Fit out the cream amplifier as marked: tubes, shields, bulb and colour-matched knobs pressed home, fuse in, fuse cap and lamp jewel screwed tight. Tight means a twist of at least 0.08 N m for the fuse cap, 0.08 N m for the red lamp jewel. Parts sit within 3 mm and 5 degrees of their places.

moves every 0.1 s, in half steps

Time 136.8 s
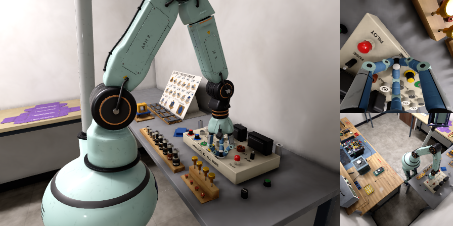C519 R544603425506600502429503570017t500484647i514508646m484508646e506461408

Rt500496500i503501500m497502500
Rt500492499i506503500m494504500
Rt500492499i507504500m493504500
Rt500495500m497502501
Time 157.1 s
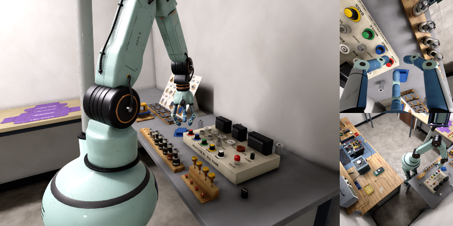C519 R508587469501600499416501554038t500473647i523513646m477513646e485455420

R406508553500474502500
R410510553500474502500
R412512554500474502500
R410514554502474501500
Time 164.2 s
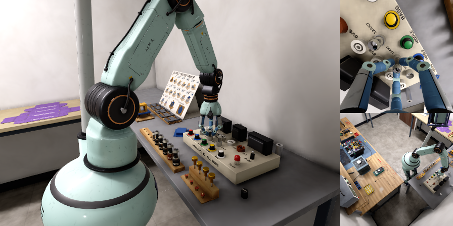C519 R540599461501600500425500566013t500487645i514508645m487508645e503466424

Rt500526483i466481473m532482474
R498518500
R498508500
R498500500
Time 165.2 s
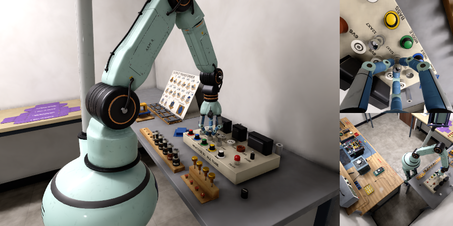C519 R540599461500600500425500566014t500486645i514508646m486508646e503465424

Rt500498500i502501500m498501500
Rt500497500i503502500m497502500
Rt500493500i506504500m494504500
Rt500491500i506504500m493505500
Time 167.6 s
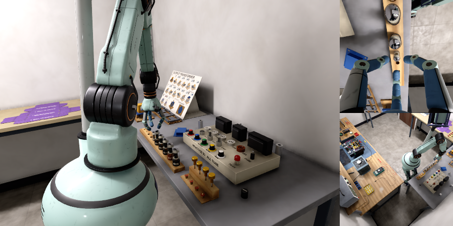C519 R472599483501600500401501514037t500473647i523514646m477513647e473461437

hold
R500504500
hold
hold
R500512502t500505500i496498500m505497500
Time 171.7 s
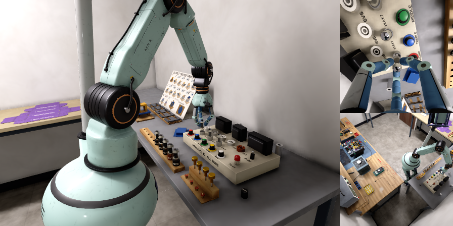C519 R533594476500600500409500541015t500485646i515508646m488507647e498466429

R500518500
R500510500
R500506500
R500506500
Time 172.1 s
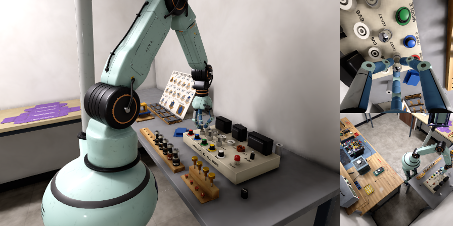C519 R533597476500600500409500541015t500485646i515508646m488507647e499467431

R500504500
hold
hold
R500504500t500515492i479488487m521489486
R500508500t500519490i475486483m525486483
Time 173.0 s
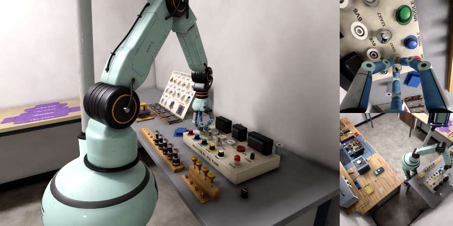C519 R533599476501600500409501541013t500486645i515508645m489507646e500468432

R498528500t500525484i468482476m531482474
Rt500526483i467482474m532481472
R498518500i467482475
R500508500m532482473
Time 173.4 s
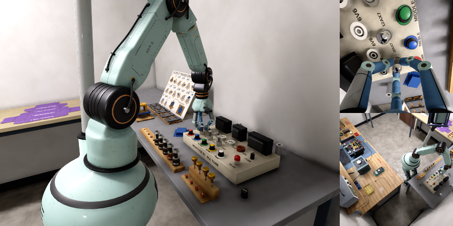C519 R533599476501600500409501541013t500486645i515508645m489506645e500468432

R500500500
R500492500
R498492500
Rt500524486i470483478m530483476
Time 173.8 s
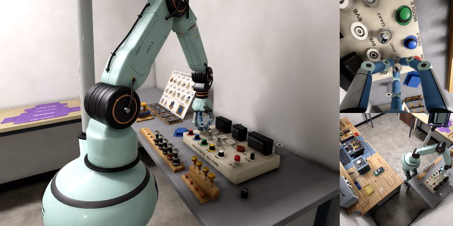C519 R533599476500600500409500541013t500486645i515508645m489506646e500468432

Rt500526484i467482474m533481472
Rt500527483
R500494500t500521488i474486482m526485481
R500498500t500507497i490495496m510495495
R500500500t500499500i501500500m499500500
R500502500t500497500i502501500m497501500
Rt500496499i504502499m496502499
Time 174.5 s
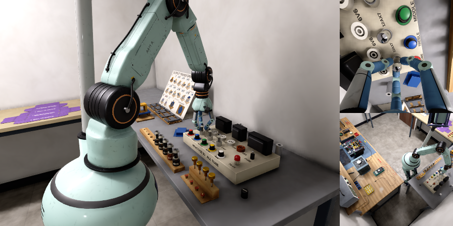C519 R533599476500600500409500541018t500483646i517509646m487507646e500468432

Rt500492500i506504500m491505500
Ri506504501
Rt500496501i502502501m495503501
R500494500t500494501i505503501m494504501
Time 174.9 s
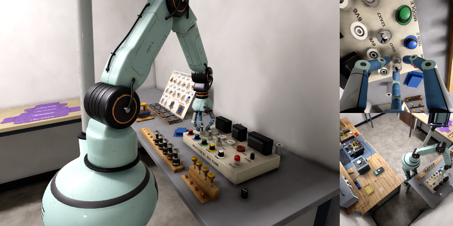C519 R533599476500600500409500541033t500476646i522512646m479512646e500468432

R500476500i504503500
R499462504m496503500
R499458513500502500500t500498500
R502466534500506500500
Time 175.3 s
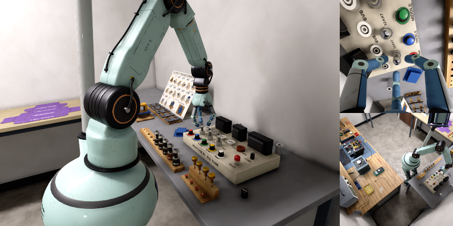C519 R533592477501600500409501541044t500471647i526515646m474515647e497465429

R508484568500512502500
R510502592500516502500
R510514602500516500500
R509520605500516500500
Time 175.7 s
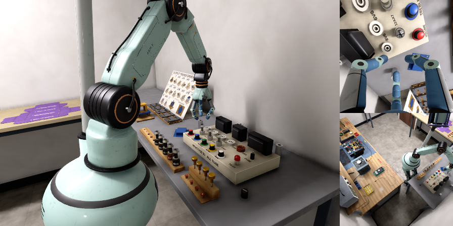C519 R534591495500600500414500551045t500470647i526515646m474515647e499472438

R508522603502518500500
R509526599502518500500
R508532586502514500500
R506536568502510500500
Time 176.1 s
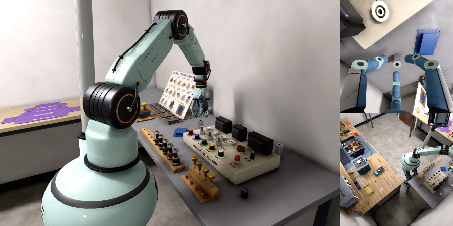C519 R536597516499600499421500561045t500470647i526515646m474515647e501487452

R505532538502506500500
R503524514
R500512502
R500504500
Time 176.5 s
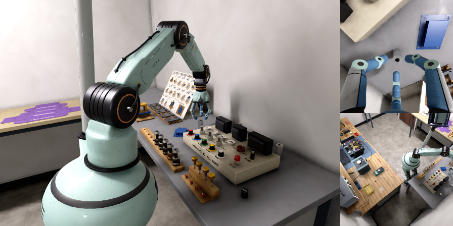C519 R537602521500600500422500563045t500470647i526515646m474515647e502493456

hold
hold
R498516499t500505500i496498500m504497500
R495532497
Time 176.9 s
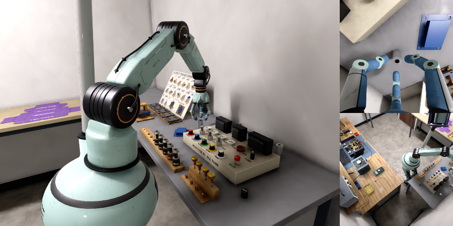C519 R536605521500600500422500563040t500473647i525514646m475514647e502494456

R497538497t500505500i496498500m505498500
R500532500t500505500i496498500m505498500
R500518500t500505500i496498500m505498500
Rt500505500i496498500m504497500
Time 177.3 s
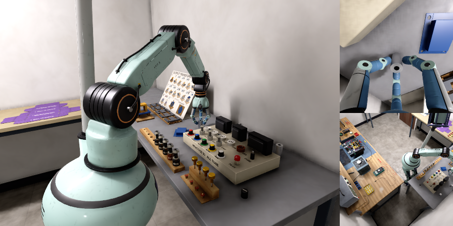C519 R536610521500600500422500563028t500479647i520512646m481511647e503497457

Rt500505500i496497500m505497500
Rt500505500i496497500m505497500
Rt500504498i496498498m505497498
Rt500509495i488493494m512493493
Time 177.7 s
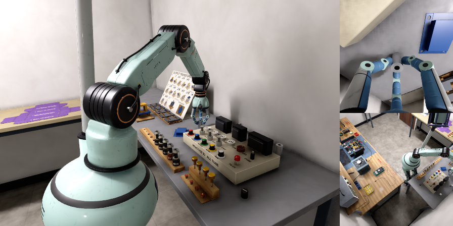C519 R536610521500600500422500563024t500481647i518511647m483510647e503497457

Rt500515492i481489489m519489488
Rt500516492i480489489m520488488
R500498500i480490488m518488488
R500482498m518488489
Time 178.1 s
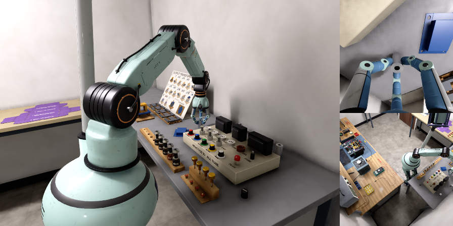C519 R536610521500600500422500563022t500482646i518510646m485510646e503497457

R500464490i480490489
R496446468
R495434446
R495432429
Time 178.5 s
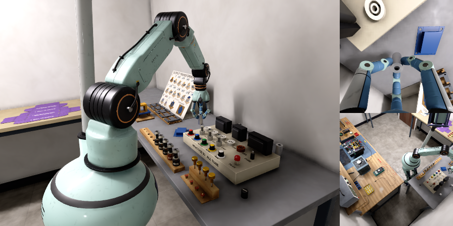C519 R535597513500600501422500563021t500482646i517510646m484510646e501486451

R493438419
R492444414
R493446411
R493450411
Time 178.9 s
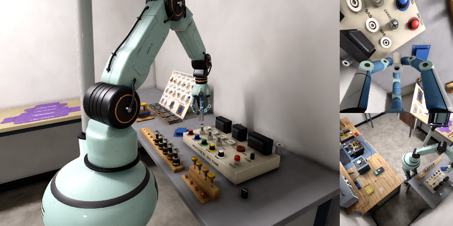C519 R534585494500600501422499563021t500482646i517510646m484510646e497470437

R493454409
R494464415
R495476427
R497496453
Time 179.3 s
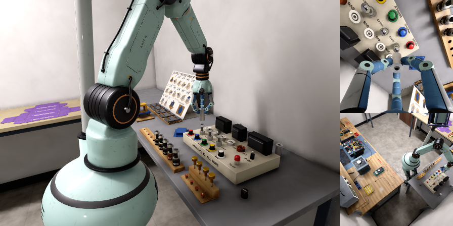C519 R533578477500600501422499563021t500482646i517510646m484510646e493460424

R499512478
R501512494
R500504498i480491489m517487489
hold
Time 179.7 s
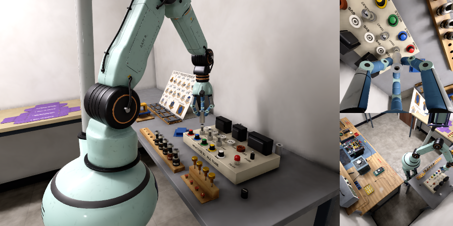C519 R532580475500600500422500563021t500482646i517510646m484509646e493460423

hold
R502504501
R502508501
R502518501
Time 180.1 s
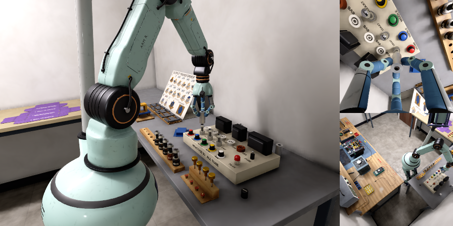C519 R533581476500600500422500563022t500482646i517510646m484509646e493460423

R500528500
R500534500
R500532500
R500532500
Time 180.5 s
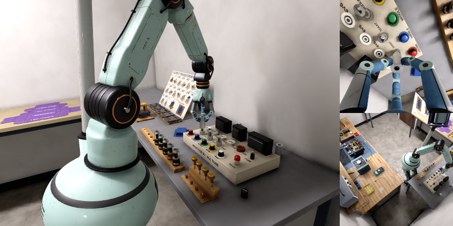C519 R533588476500600500422500563022t500482646i517510646m484509646e496463426

R500532500i481490490m519489489
R500522502
R498512500
R498506500
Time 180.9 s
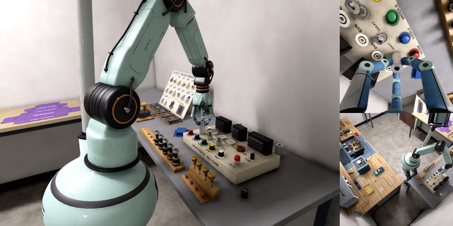C519 R533592476500600500422500563022t500482646i517510646m484509646e497465428

R500506500
R500504500
R500502500
hold
hold
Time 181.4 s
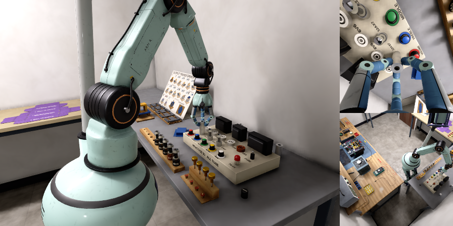C519 R533593476500600500422500563022t500482646i517510646m484509646e498465429

R500510500t500523486i471484480m528482479
R500522500t500531479i463479469m536478468
R500524500m537478467
R500520500i463479468
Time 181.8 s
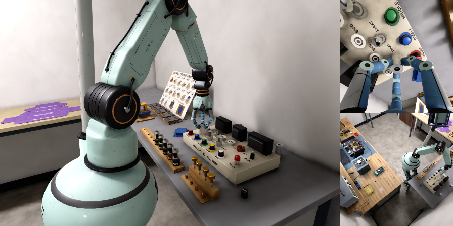C519 R533596476500600500422500563020t500484645i517510645m485510645e499467430

R500522500i463479469
R500528500
R498530500
hold
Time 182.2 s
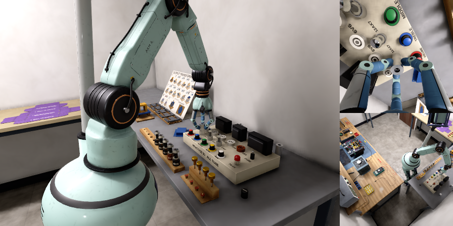C519 R533598476500600501422500563020t500484645i516511645m484509645e500467431

R500514500
R500502500
R500494500
R500488500
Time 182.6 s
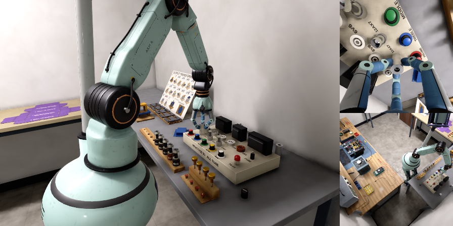C519 R533597476500600500422500563020t500483645i516511645m484509645e499467430

R500488500
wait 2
R500496502t500517492i479487488m521488487
R500500502t500500499i499500500m501500500
R500500500t500498500i501501500m498501500
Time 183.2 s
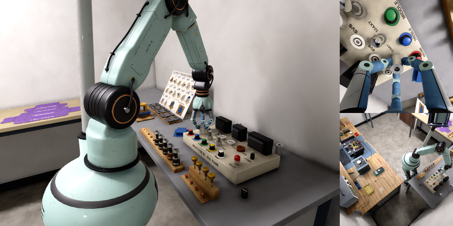C519 R533597476500600500422500563023t500481646i518511646m483509646e499467430

R500502500t500497500i503502500m497502500
Rt500493500i505503500m494504500
Rt500491500i506503500m493504500
Rt500494500i504502500m495503500
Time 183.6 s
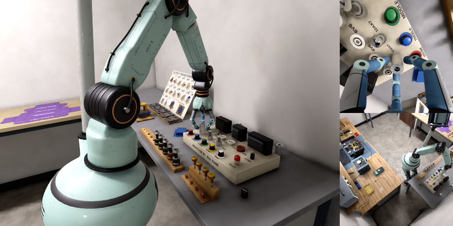C519 R533597476500600500422500563038t500473646i523514646m477513646e499467431

R500492500t500496501i504501501m496502501
R500474500
R507458504i502500500
R530450513t500499500m499501500
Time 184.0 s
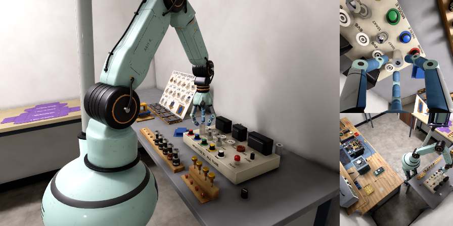C519 R534591477500600500422500563043t500471647i526515647m474514647e498465428

R557456525500502500500
R581468538
R597482545498504500500
R604492549
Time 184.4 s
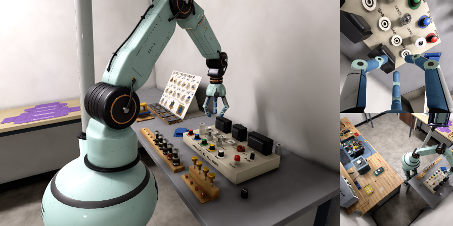C519 R552585485499600499424500565044t500470646i526515646m474515647e503470431

R604498549500504498500
R602504548
R602512548501502498500
R600526548501502498500
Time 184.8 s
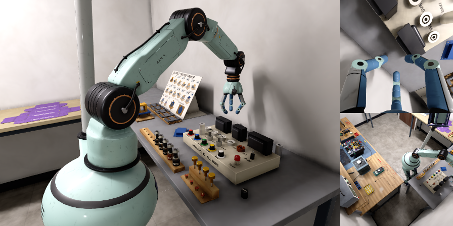C519 R574586495499600499425500566044t500470646i526515646m474515647e515486439

R588542543501504498500
R567562531
R544566520
R521556511
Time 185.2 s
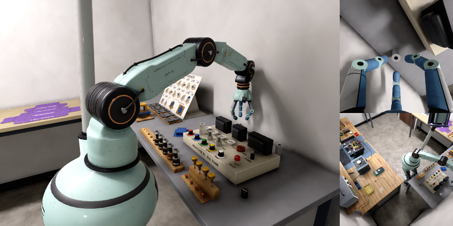C519 R587599501500600499426500567044t500470646i526515646m474515647e525509445

R507538504
hold
R500504500
hold
